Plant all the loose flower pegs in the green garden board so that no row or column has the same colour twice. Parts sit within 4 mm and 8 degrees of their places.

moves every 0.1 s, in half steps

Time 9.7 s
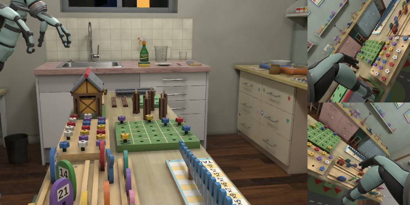C513 R415511439500600500599500485081t513490603i518589604m503590605e349514406 L411513536500600500401500515080t513510603i518411604m503410605e349530547

R497496500 L497498500
hold
Li501500500
R499498502 L499496502m501500500
Li502500500m502500500
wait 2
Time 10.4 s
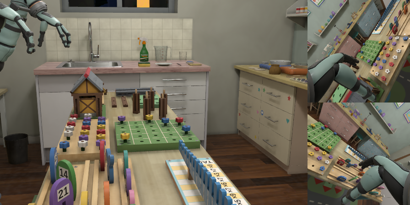C513 R415511439500600500599500485081t513490603i518589604m503590605e349514406 L411513536500600500401500515080t513510603i520411604m505410605e349530547

hold
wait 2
B502497502
B506491506
B512482511
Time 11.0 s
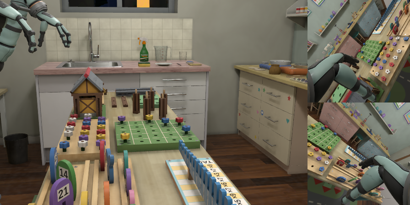C513 R416510439500600499599500486081t513490603i518589604m503590605e351514404 L411513536500600500401500514080t513510603i520411604m505410605e349530545

B518474516
B524466521
B529459525
B533454529
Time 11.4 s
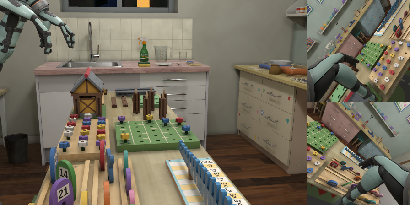C513 R430511427500600500600500493081t513490603i518589604m503590605e365514390 L418513524500600500400500507080t513510603i520411604m505410605e355530531

B535451531
B537448532
B538447533
B537448533
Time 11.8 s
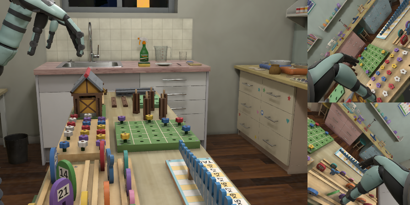C513 R451511414500600500600500503081t513490603i518589604m503590605e389514371 L429513509500600500400500497080t513510603i520411604m505410605e365530511

B535450532
B533454529
B529459526
B524465522
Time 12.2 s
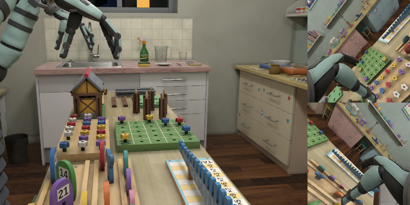C513 R470511404500600500599500512081t513490603i518589604m503590605e412514356 L439513496500600500401500488080t513510603i520411604m505410605e375530492

B519472517
B514480512
B508489507
hold
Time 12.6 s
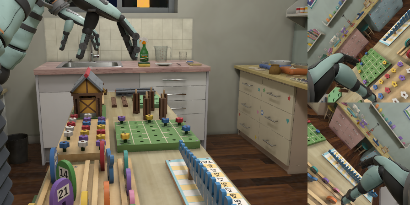C513 R477511401500600500599500515081t513490603i518589604m503590605e423514350 L443513492500600500401500485080t513510603i520411604m505410605e380530484

hold
hold
hold
hold
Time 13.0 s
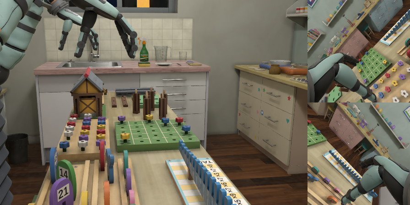C513 R476511402500600500599500515081t513490603i518589604m503590605e423514350 L442513493500600500401500485080t513510603i520411604m505410605e381530484

hold
hold
hold
hold
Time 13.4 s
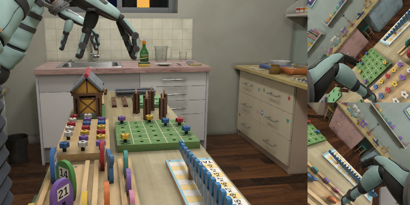C513 R476511401500600500599500515081t513490603i518589604m503590605e423514350 L443513493500600500401500485080t513510603i520411604m505410605e381530484

R496498502 L496498502
R497502500e505496489 L497502500e500506517
R500508500e511496481 L500508500e502512528
R500512500e512500479 L500514500e503518524
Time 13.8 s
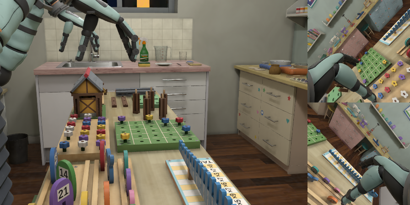C513 R476513402500600500599500515081t513490603i518589604m503590605e424514348 L443515493500600500401500485080t513510603i520411604m505410605e381531488

R498516499e512504479 L500518500e506520477
R497520500e513508478 L500524500e506522446
R498524499e515508479 L500530500500500503500e505526462
R498528499e516510477 L500534500e505530486
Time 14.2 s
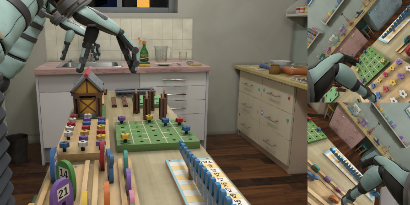C513 R476519401500600500599500515081t513490603i518589604m503590605e427515343 L443521493498600500401498485080t513510603i520411604m505410605e381536482

R499528502e516510477 L499538502499500502500e502536497
R498528503e519510477 L499540502499500502500e501538498
R497528500e519508477 L500540503500500503500e503536500
R497528500e518506478 L499538502499500504500e503534500
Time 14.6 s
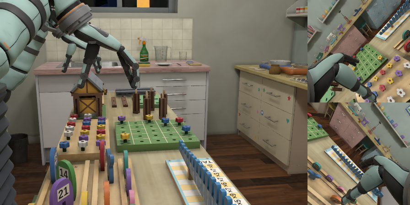C513 R476525402500600500599500515081t513490603i518589604m503590605e430517337 L444530493497600500401497485080t513510603i520411604m505410605e381544482

R497526500e518502478 L500536500e503532500
R497524500e518498478 L500534500499500502500e500532500
R497522500e517496480 L499532502500500503500e500528500
R499516502e514492483 L499526502e502522501
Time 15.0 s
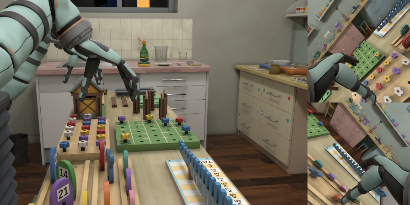C513 R476532402500600500599500515081t513490603i518589604m503590605e434517333 L444539493494600500401494485080t513510603i520411604m505410605e382551482

R497510500e513488485 L500518500499500502500e500518503
R497506500e512482486 L497512500e500512503
Re509478487 L497506500e500506503
Le499502504
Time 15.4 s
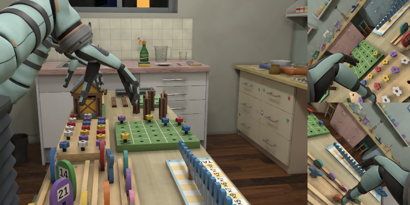C513 R476534402500600500599500515081t513490603i518589604m503590605e437513329 L444542493493600499401493485080t513510603i520411604m505410605e382554481

hold
hold
hold
L503498492501508498500
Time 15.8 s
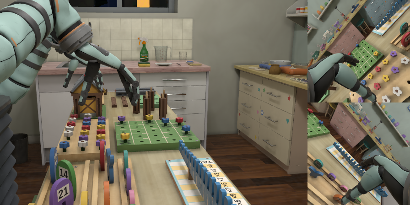C513 R476534402500600500599500515081t513490603i518589604m503590605e437513329 L444542493494600499401494486080t513510603i520411604m505410605e382554482

L520498465502538494500
L533502421504580491500
L528514386502612490500e516498592
L503528380499622494500e515490611
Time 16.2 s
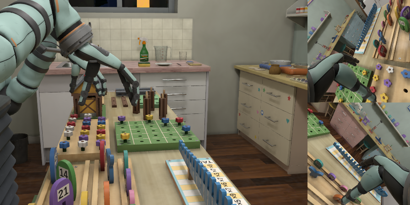C513 R476534402500600500599500515081t513490603i518589604m503590605e437513329 L450545473501600504413499549080t513510603i520411604m505410605e384554494

L477536404494606501500e512484601
L472528442491570503500e508486569
L481514475493534503500e503494534
hold
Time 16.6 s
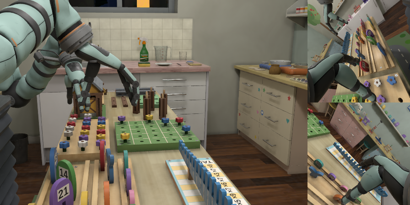C513 R476534402500600500599500515081t513490603i518589604m503590605e437513329 L446550462500600501442499581080t513510603i520411604m505410605e386552509

hold
hold
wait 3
L496496502
hold
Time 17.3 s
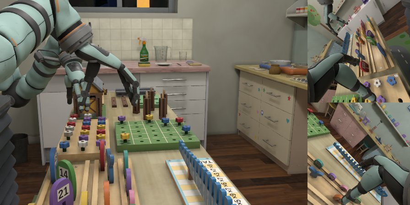C513 R476534402500600500599500515081t513490603i518589604m503590605e437513329 L446550462500600500442500582080t513510603i520411604m505410605e386552510

L497496500
hold
hold
L490498500t500497501i500507501m500504500
L480500498t500491501i500512501m500509500
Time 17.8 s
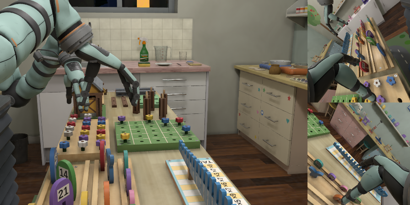C513 R476534402500600500599500515081t513490603i518589604m503590605e437513329 L446549462500600500442500582080t513510603i520411604m505411605e385552510

L465512495t500489501i500514501m500512500
L456524494497500500500t500488500i500512500m500512500
L463538494t500489500i500511500m500512500e436516477
L475546497t500488500i500511500m500512500e439512475
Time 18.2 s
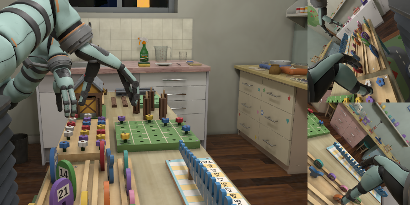C513 R476534402500600500599500515081t513490603i518589604m503590605e437513329 L438555461500600499442501582056t513496605i520429606m505426605e374555508

L488538499t500488500i500504500m500511500e460506484
L496522499t500495500i500504500m500505500
L497510500t500496500m500504500
Lt500500499m500501500
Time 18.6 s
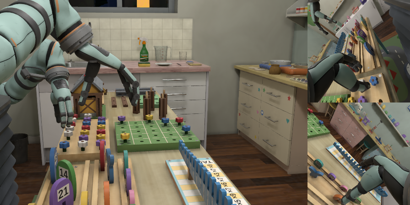C513 R476534402500600500599500515081t513490603i518589604m503590605e437513329 L436561461500600499442501582039t513487605i520435606m505435605e368555505

Lt500495499i500504499m500504499
Lt499500500i500501500m500501500
L499498502t500496500i500502500m500502500
L499504502t500500501i500499500m500499500
L497514500i500499500m500499500
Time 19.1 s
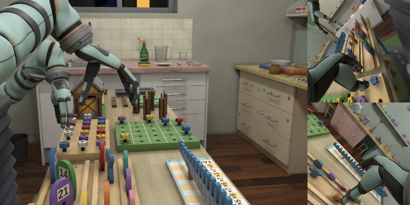C513 R476534402500600500599500515081t513490603i518589604m503590605e437513329 L436562461500600499442500582033t513484604i520438605m505438605e368555505

L498528499t500501500e486498510
L497540500e485496521
L499546502e481498513
L499544502
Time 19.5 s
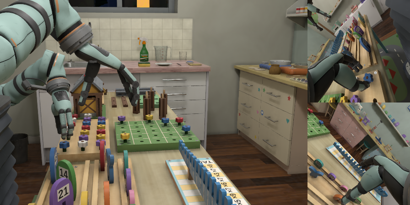C513 R476534402500600500599500515081t513490603i518589604m503590605e437513329 L436569461500600499442500582035t513485604i520437605m505437605e364555508

R497496500 L497532500
L497518500
hold
L498500499
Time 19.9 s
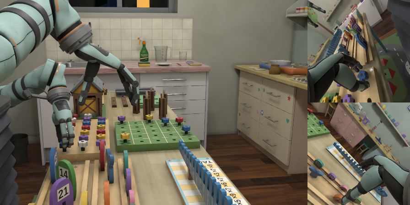C513 R476534402500600500599500515081t513490603i518589604m503590605e437513329 L436576461500600499442500582035t513485604i520437605m505437605e361555508

hold
hold
L499498502t500497500i500503500m500502500
L499500502t500492500i500508500m500508500
Lt500488500i500512500m500512500
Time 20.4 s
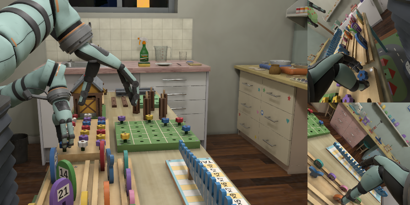C513 R476534402500600500599500515081t513490603i518589604m503590605e437513329 L436576461500600499442501582033t513484604i520438605m505437605e361555508

Lt500496500i500504500m500504500
Lt500496499i500502499m500501499
L497496500t501491497i499502498m500501498
L497488500t501489497i499504498m500503498
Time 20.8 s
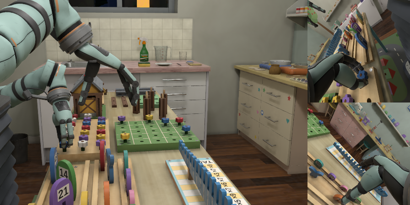C513 R476534402500600500599500515081t513490603i518589604m503590605e437513329 L436576461500600499442501582022t513478604i520444605m505443605e361555508

L499478502t501491498i499504499m500504499
L500460500i499505499m500505499
L505444503500498500500e532498503
L529440511500494500500t501491498e555496504
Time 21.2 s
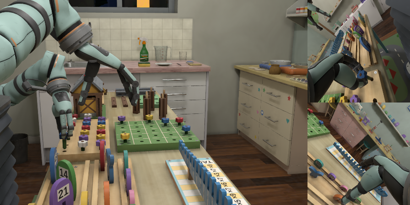C513 R476534402500600500599500515081t513490603i518589604m503590605e437513329 L437568461500600499442501581021t513477604i519444605m506443605e365555509

L558448518500492500500e576492509
L581470527500490500500e579490506
L592490532500488500500e572488502
L595496535501486498500e569484499
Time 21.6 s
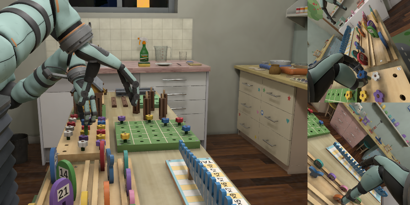C513 R476534402500600500599500515081t513490603i518589604m503590605e437513329 L454562467499600499436500577020t513477604i519444605m506443605e382553510

L595498535501486498500e567482498
L595498532501486498500e567478495
L596498533501486498500e567474495
L598498534501486498500e567470495
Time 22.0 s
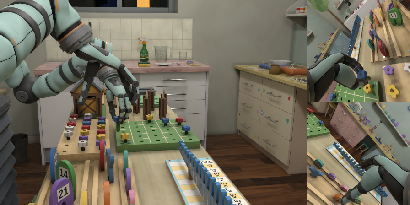C513 R476534402500600500599500515081t513490603i518589604m503590605e437513329 L476562474499600500428499570020t513477604i519444605m506443605e397548510

L595498535501486498500
L592500532501486496500
L586508531501486496500
L564524523501490498500
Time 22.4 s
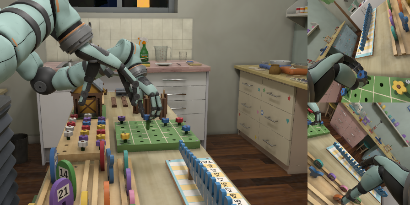C513 R476534402500600500599500515081t513490603i518589604m503590605e437513329 L494562480499600499422500563020t513477604i519444605m506443605e411540509

L539538515501494498500
L514534508
L500524503
L497512500
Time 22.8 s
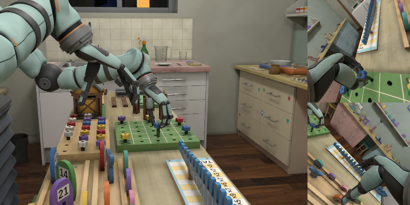C513 R476534402500600500599500515081t513490603i518589604m503590605e437513329 L502570483499600500420500560020t513477604i519444605m506443605e414538508

hold
hold
hold
L498500503
L499504504
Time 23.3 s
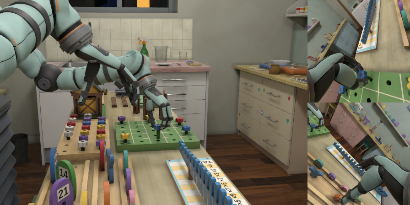C513 R476534402500600500599500515081t513490603i518589604m503590605e437513329 L502571483500600500420500560020t513477604i519444605m506443605e413538508

L498512503500498500500
L497520500
L497520500
L497516500
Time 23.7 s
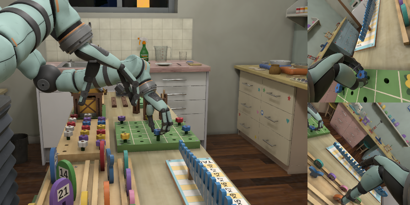C513 R476534402500600500599500515081t513490603i518589604m503590605e437513329 L502575483499600500419500559020t513477604i519444605m506443605e413539507

L498508499
hold
hold
L499496502
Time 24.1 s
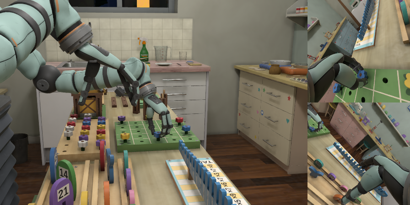C513 R476534402500600500599500515081t513490603i518589604m503590605e437513329 L502577483500600500419500559020t513477604i519444605m506443605e413539507

Lt500493499i500503500m500504499
L497498500t500498500i500501500m500501500
Lt500501500i500499500m500499500
Lt500501500
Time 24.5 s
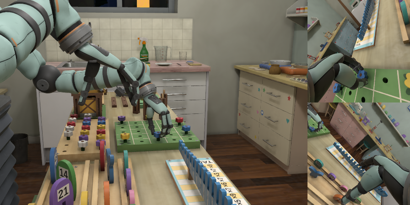C513 R476534402500600500599500515081t513490603i518589604m503590605e437513329 L502577483500600500419500559022t513478605i520444605m506443605e412539507

Lt500502500i500498500m500498500
L499496502t500502500i500497500m500497500
L499492502t500506500i500495500m500495500
L497484500
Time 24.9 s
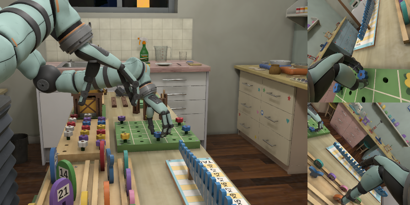C513 R476534402500600500599500515081t513490603i518589604m503590605e437513329 L502576483500600500419500559026t513480605i520441605m506440605e413539507

L494476501i500497500
L479468502500502500500i500498500
L459464503500506500500
L429476504500510500500
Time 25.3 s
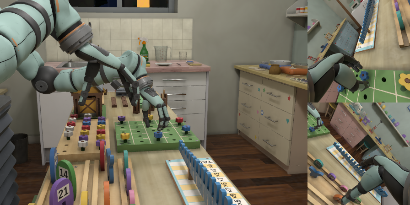C513 R476534402500600500599500515081t513490603i518589604m503590605e437513329 L498570484500600500421500561035t512484604i520437605m506437605e410540509

L405490507500512500500
L393496511500514500500
L388498510499516502500
L389500508499516502500
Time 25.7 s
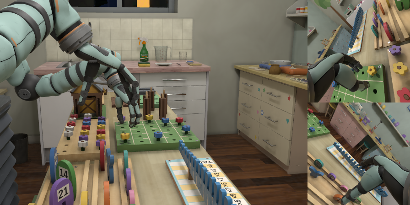C513 R476534402500600500599500515081t513490603i518589604m503590605e437513329 L475569485501600500427500568035t512485605i520437605m506437605e392548516

L391500507499514502500
L392500508500514503500
L397502508500514503500e416504522
L419516507499512502500e428504506
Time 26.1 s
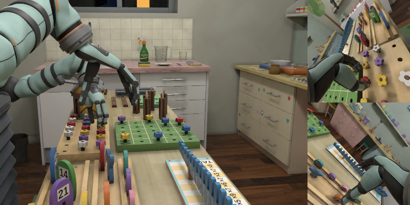C513 R476534402500600500599500515081t513490603i518589604m503590605e437513329 L452569487501600501435500576035t512485605i520437605m506437605e372550522

L446530504499508502500e445504496
L473532501e469504493
L493524500e489504492
L497512500500502500500e499502494
